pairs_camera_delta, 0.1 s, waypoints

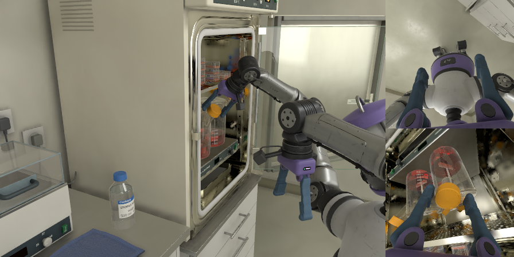R 80 -71 1232, -51 60 62, -86 -29 -42, 64. L 232 172 780, 1 95 30, -27 -29 92, 100. Camera 607, -1 -95 -30

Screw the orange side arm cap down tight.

R: position x=-1 y=+0 z=+0 rotation rx=+17.9 ry=-21.0 rz=-21.9 | L: position x=+0 y=+1 z=+0
